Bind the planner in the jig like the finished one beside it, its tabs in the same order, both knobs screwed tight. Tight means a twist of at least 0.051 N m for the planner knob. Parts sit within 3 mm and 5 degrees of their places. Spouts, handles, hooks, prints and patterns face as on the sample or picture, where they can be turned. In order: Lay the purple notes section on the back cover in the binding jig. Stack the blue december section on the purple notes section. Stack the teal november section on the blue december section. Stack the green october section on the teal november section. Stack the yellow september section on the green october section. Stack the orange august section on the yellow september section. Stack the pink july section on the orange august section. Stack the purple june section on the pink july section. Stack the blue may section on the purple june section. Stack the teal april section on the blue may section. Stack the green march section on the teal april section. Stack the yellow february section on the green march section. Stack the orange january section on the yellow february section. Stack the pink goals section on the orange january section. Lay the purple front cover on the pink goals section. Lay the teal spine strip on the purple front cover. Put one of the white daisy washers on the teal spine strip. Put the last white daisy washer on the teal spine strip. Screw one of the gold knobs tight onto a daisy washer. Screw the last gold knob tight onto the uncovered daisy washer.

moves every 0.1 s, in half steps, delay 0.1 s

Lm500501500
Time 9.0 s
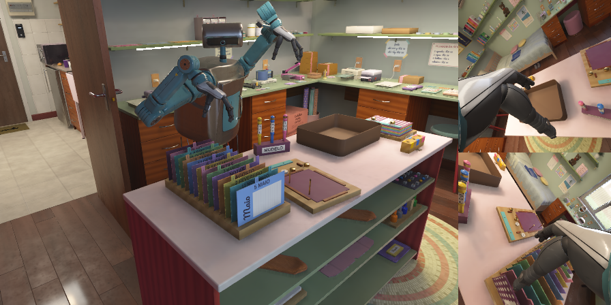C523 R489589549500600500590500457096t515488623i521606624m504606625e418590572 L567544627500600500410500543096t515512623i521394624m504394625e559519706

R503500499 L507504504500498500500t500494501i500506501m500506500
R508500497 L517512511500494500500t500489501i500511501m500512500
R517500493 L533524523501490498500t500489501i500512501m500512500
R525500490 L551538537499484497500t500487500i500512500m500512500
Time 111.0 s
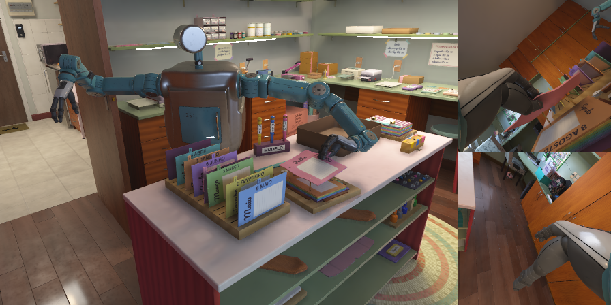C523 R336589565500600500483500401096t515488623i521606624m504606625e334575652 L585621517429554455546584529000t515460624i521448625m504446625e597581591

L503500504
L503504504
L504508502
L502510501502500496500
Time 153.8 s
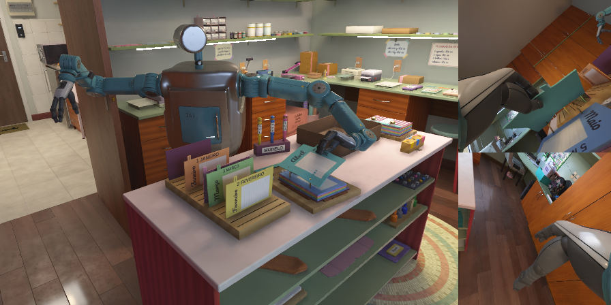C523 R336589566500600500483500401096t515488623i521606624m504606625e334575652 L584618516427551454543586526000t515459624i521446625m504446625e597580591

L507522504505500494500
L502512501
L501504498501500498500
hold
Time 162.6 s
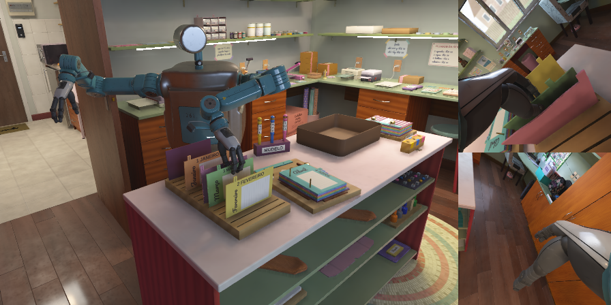C523 R336589566500600500483500401096t515488623i521606624m504606625e334576652 L502617488508599490437513577010t515466624i521441625m504440625e545555547

Lt500495500i500505500m500504500
Lt500496500i500505500m500504500
Lt500496500i500505500m500504500
Lt500496500i500505500m500504500
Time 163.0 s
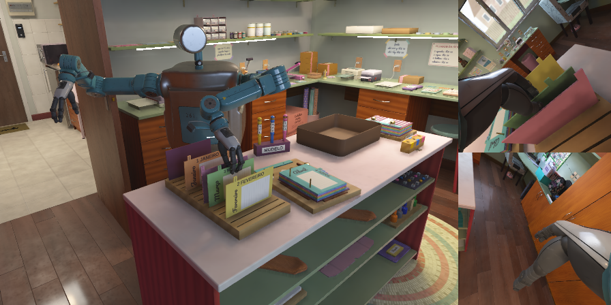C523 R336589565500600500483500401096t515488623i521606624m504606625e334576652 L502617488508599490437513577002t515462624i521446626m504444625e545555547

Lt500501500i500501499m500504500
Lt500497499i500504499m501500500
Lt501492497i499506497m500500499
Lt501486495i500506497m500501498
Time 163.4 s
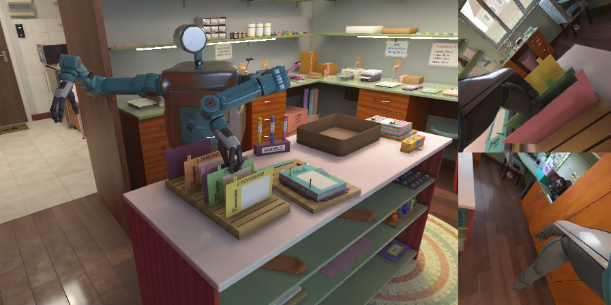C523 R336589566500600500483500401096t515488623i521606624m504606625e334576652 L502617488508599490437513577000t515463625i521449626m504447625e545555547

Lt501484494i499506497
L500498500t501485495m500502499
L500486500t501487495
L500466500i500506497
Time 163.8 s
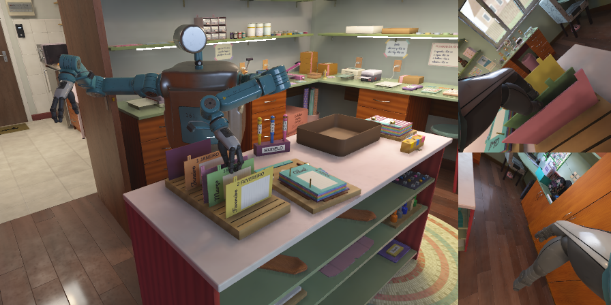C523 R336589565500600500483500401096t515488623i521606624m504606625e334576652 L502617488508599491437512577000t515462625i520449626m504447624e545555547

L500436500
Re501500498 L500410500e500456513
L500394500e496450516
L500390500i499503498e495452518
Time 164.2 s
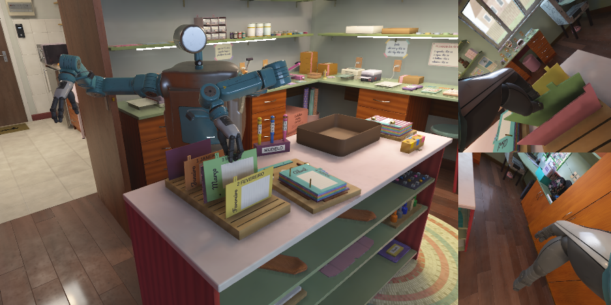C523 R336589565500600500483500401096t515488623i521606624m504606625e334576652 L502601488508599490437513577000t514463624i521451625m504446624e545547550

L500392500e489452517
L501398498
L504416493496504498500
L512438486494510495500
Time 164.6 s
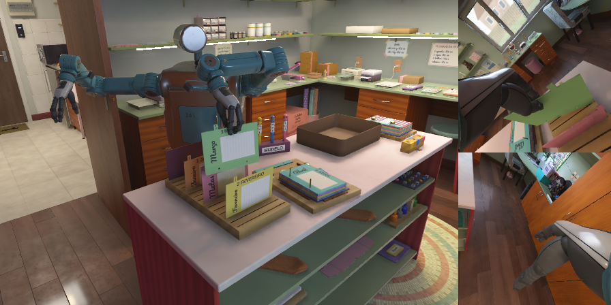C523 R336589566500600500483500401096t515488623i521606624m504606625e334575652 L502579488508599490437513577000t514462624i520451625m504446624e543538554

L521454472488516492500t503486496i500503498
L530468463483522489500
L535478457479526487500
L540486457478530486500
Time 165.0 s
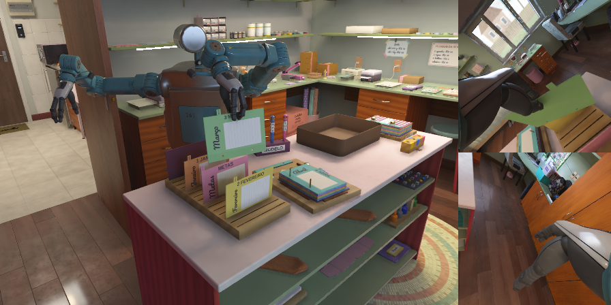C523 R336589566500600500483500401096t515488623i521606624m504606625e334575652 L508569481513597479450524583000t514462625i520451625m504446624e549537556

L542494456477530488500e554512516
L544500457478530491500e558518518
L546504458477530493500e561526517
L548508459476530495500e565532522
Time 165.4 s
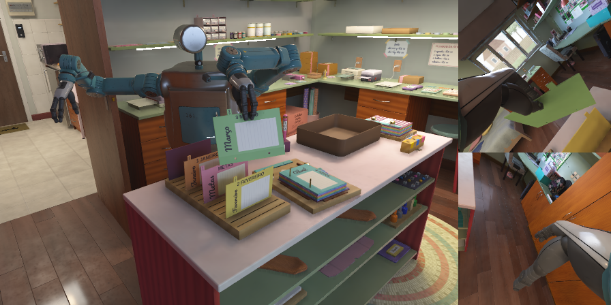C523 R336589565500600500483500401096t515488623i521606624m504606625e334576652 L517568471514591461471542586000t514462625i520451625m504446624e561541559

L549516464478530495500
L548520466477530497500
L548520471476530499500
L550520476478532500500t504486495i500503498m500503498
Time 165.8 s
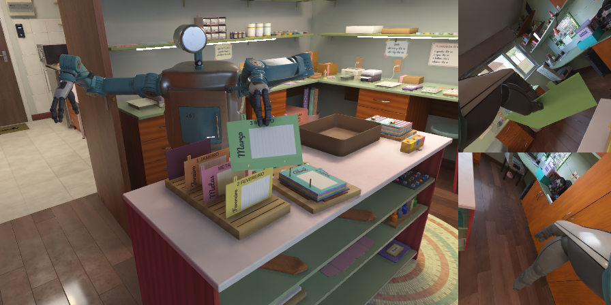C523 R336589565500600500483500401096t515488623i521606624m504606625e334576652 L528571461504581441494559581000t514462625i520451625m504446624e574550564

L549518482479532501500
L548516489479532503500
L547514497479534503500
L545510505480534503500
